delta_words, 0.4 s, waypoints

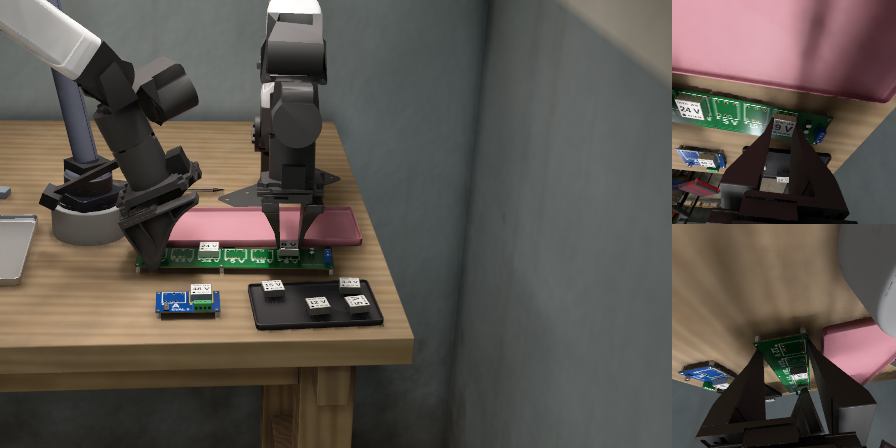R -204 621 1278, 42 91 3, -7 0 100, 54. L -32 607 1305, 2 98 -19, 100 0 7, 24. Camera 636, 2 41 91, 100 -5 0

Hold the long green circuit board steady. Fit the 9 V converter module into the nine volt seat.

R right 0 tipaway 0 close 10 L down 3 cw 1 close 10
